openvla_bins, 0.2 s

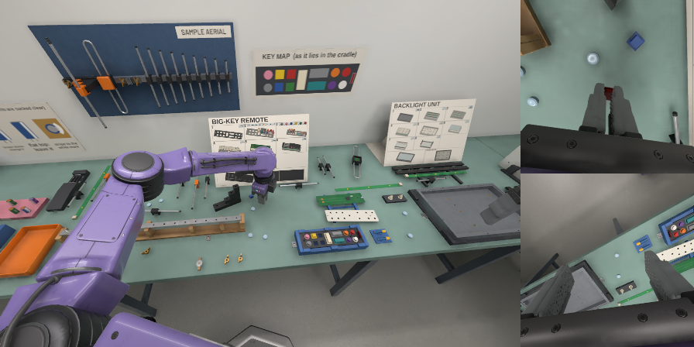R 537 100 398, 0 70 71, -97 -18 17, 94. L 11 102 759, 0 70 72, 40 -66 64, 11. Base. Head 14 46. Camera 1519, 0 -70 -72

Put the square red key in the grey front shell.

128 128 128 128 128 128 255 150 131 110 128 121 120 22 128 128 128 128 128
